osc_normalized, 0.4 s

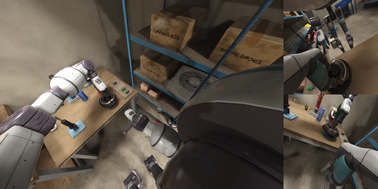R 390 -132 765, 1 0 -100, 99 -10 1, 19, tips 21 30 153, 23 85 155, 9 54 93. L 687 -60 849, 4 0 -100, 95 32 4, 17, tips 22 -32 152, 23 -85 154, 9 -54 92. Base. Camera 117 -42 1508, 47 -34 -82, -59 -81 0

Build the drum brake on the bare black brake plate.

[0.050, -0.003, 0.043, 0.001, -0.014, 0.000, 0.68, 0.000, 0.000, 0.000, 0.000, 0.000, 0.000, 0.000, 0.000, 0.000, -0.002, -0.006, 0.086, 0.000, 0.000, 0.000, 0.54, -0.004, 0.063, 0.005, -0.006, -0.041, -0.002, 0.000, 0.000, 0.000, 0.000, 0.000, 0.000]
